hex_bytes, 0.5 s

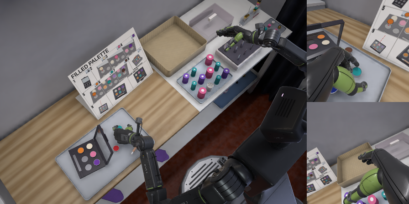R 350 1084 900, -83 52 -20, -19 7 98, 96, tips 15 -12 123, 21 106 124, 4 106 125, -13 107 122, -28 104 102. L -139 1332 550, -5 73 69, 100 0 8, 28, tips 15 -17 124, 15 -76 125, 7 -44 75, -10 -40 66, -22 -39 60. Base. Camera 1378, 1 89 46, 100 -1 0

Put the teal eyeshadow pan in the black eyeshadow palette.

800800800800800800000800800800800800800800800800800800800800800800769749886800800800B4E800800800800800800800800800800800800800800800800800800
